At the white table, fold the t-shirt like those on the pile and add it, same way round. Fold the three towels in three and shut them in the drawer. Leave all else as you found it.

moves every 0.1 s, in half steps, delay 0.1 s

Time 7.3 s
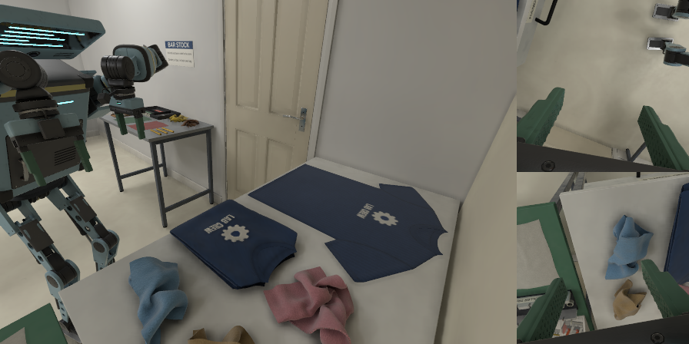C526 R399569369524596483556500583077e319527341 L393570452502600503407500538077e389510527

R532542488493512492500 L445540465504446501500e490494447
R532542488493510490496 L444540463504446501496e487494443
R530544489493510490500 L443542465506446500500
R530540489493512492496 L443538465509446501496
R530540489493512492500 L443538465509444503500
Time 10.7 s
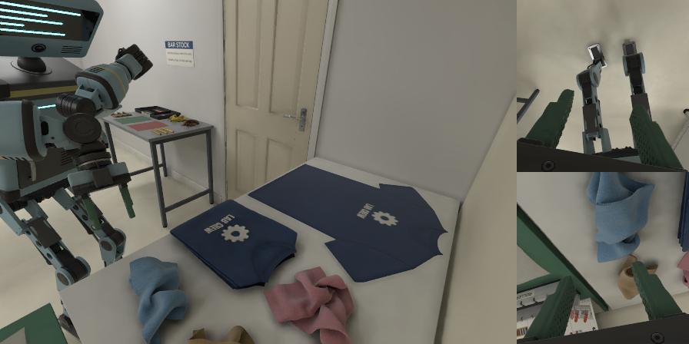C526 R425594364535586464573500568059e337537347 L367594433486598516427501432059e387512495

B540520505
B546522506
B550524506
B554526507
B558528507
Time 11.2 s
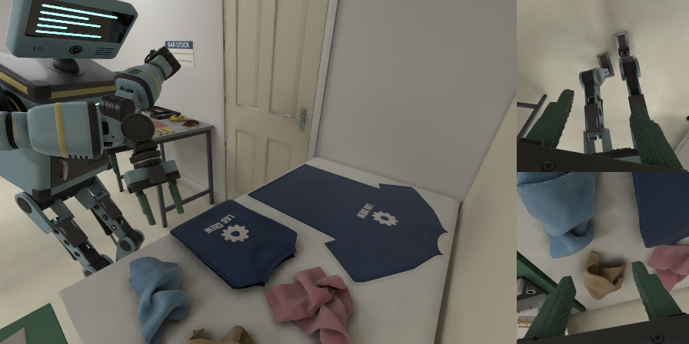C526 R454594370535587464572500570059e364537352 L394594438486598515428501430059e411512500

B561530508
B562531508
B563531508
B565531508
B565531508
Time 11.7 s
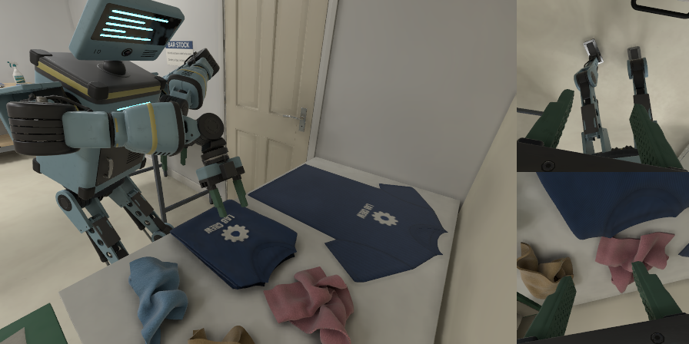C526 R493594382536587465569500572059e404537360 L432594448485598515431501428059e446512510

B564531508
B562531508
B559529508
B556528507
B553526506
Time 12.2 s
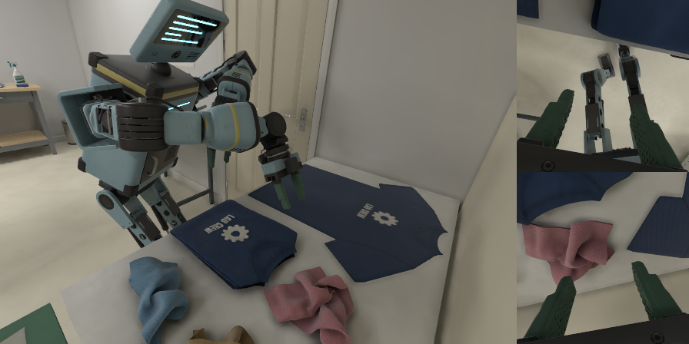C526 R534594394537587466567500574059e445537370 L470594458485598514433500426059e483512521

B549523506
B544521506
B538518505
B532516504
R496498499500500500500 B526513503
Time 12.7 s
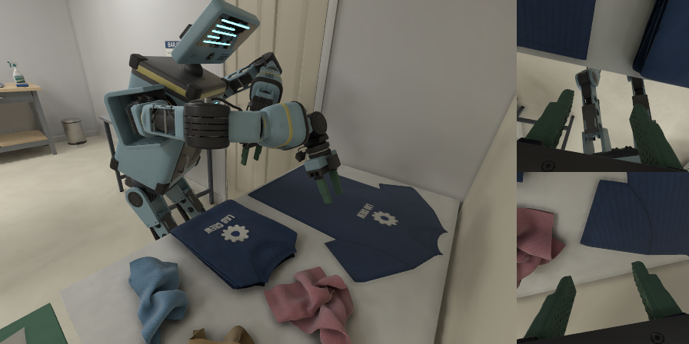C526 R562594403538587467566500575059e475537378 L497594466484598514434500425059e510512530

B519509502
B512506502
B506503501
hold
hold
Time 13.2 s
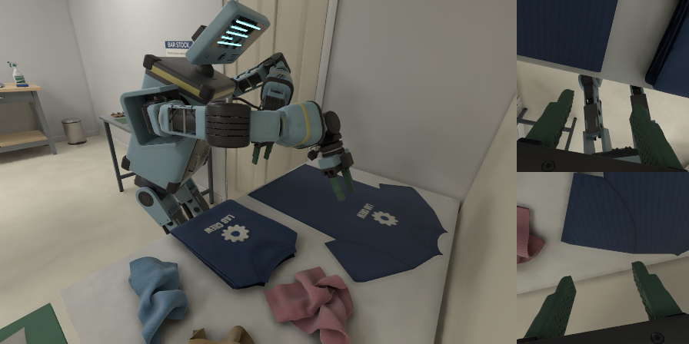C526 R570594406538587467565500576059e486537381 L505594469484598514435500424059e519512533

hold
hold
hold
B502501500
B511505500
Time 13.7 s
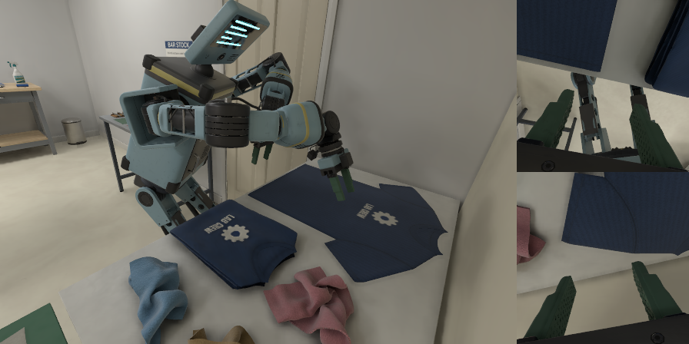C526 R570594406538587467565500576059e486537381 L505594469484598514435501424059e519512533

B524512500
B537519501
B546523501
B551525501
B550525501
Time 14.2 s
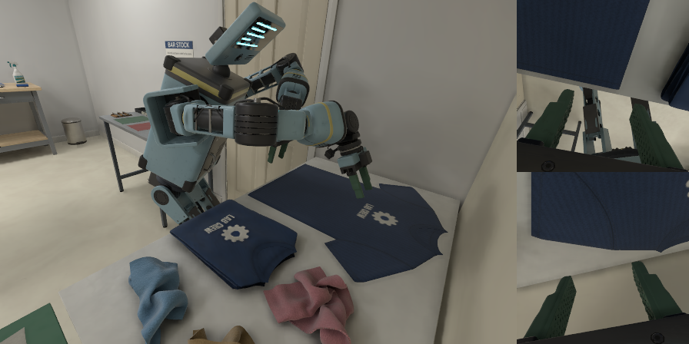C526 R589594412538587468565500576059e501537386 L524594474484598514435501424059e535512537

B544522501
B534517501
B522511501
hold
hold
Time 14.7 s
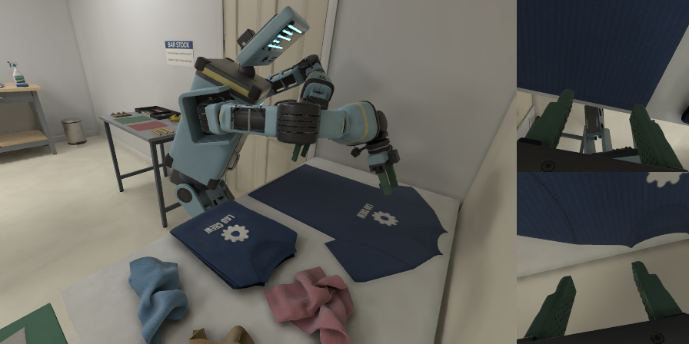C526 R610594418538587468565500576059e525537392 L545594481484598514435500424059e558512544

R495498498 L491500499 B500500500
R504508494 L487508505
R520524489 L486522513
R525534481 L470532519
R523538475 L456538519
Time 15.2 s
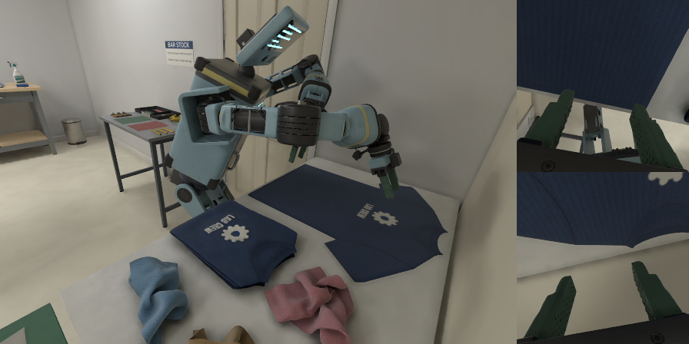C526 R612597416538587468565500576059e526538393 L542597482484598514435500424059e558512545

R527548474 L451546523
R533554472 L454554526
R535558471 L456558526
R532558470 L455558524
R532560470499500498500 L457560521
